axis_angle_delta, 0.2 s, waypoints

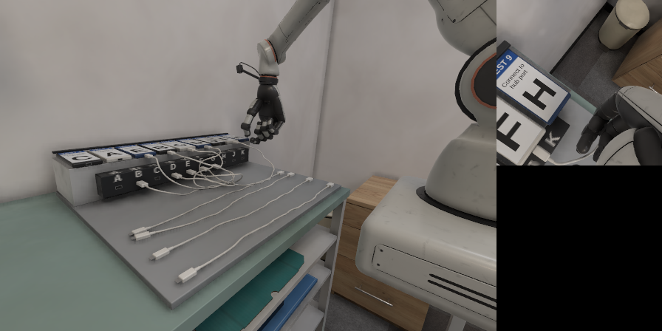R 648 -145 117, 2 61 -80, 4 -80 -60, 6, tips 25 47 155, 26 88 157, 8 61 105, -14 57 93, -30 55 85. Base. Camera 123 486 254, 62 -74 -27, -76 -65 5

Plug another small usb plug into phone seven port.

position: -4.0 0.4 0.0; rotation: -0.44 0.03 0.90 7.8; gripper: 0.6; thumb: 0.0 -0.1 -0.1; index: 0.0 -0.1 0.0; middle: 0.1 0.0 0.0; ring: 0.0 0.0 0.0; little: 0.0 0.0 -0.1
base: 0.0 0.0 0.0
